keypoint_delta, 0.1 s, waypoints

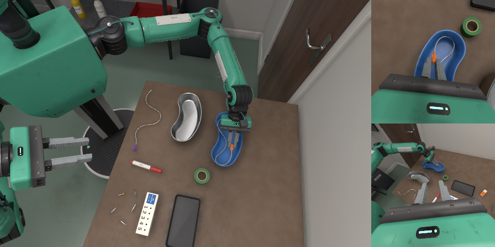R -233 409 142, 78 55 32, 38 0 -93, 30. L 173 759 284, -4 82 -57, -99 6 15, 11. Camera 809, -2 89 45, 100 2 0

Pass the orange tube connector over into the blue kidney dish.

R501500499498500502499500503 L497510496505511519496513522
